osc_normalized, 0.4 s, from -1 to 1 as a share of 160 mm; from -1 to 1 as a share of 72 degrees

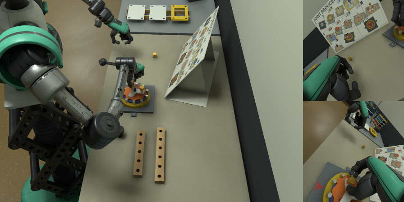R 374 -1 82, 1 1 -100, 50 87 2, 27, tips 15 26 124, 24 67 125, 6 67 125, -10 40 66, -22 39 59. L 396 258 100, 1 0 -100, -94 34 -1, 11, tips 17 -28 106, 17 -66 108, 6 -44 74, -10 -40 66, -21 -39 59. Base. Camera 141 -1041 1051, 21 67 -72, 95 -30 0

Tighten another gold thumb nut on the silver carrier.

[-0.001, -0.006, 0.001, 0.004, 0.004, 0.619, 0.50, 0.001, 0.012, 0.000, 0.000, -0.013, 0.000, 0.000, -0.020, 0.000, 0.000, 0.000, 0.000, 0.000, 0.000, 0.000, 0.000, 0.000, 0.000, 0.000, 0.000, 0.000, 0.77, 0.000, 0.000, 0.000, 0.000, 0.000, 0.000, 0.000, 0.000, 0.000, 0.000, 0.000, 0.000, 0.000, 0.000, 0.000, 0.000, 0.000, 0.000]
